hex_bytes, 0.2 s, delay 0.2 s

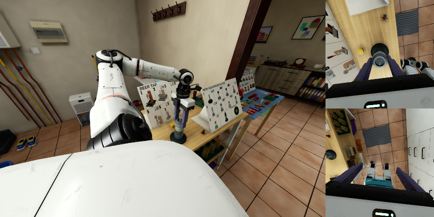R 283 150 20, 0 100 0, 23 0 -97, 128. L 97 397 479, 0 100 0, 49 0 -87, 56. Base. Head 77 32. Camera 523, 0 54 84, 100 0 0

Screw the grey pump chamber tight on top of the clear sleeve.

80080080080080080000080080180580080074B7AF800800800800800
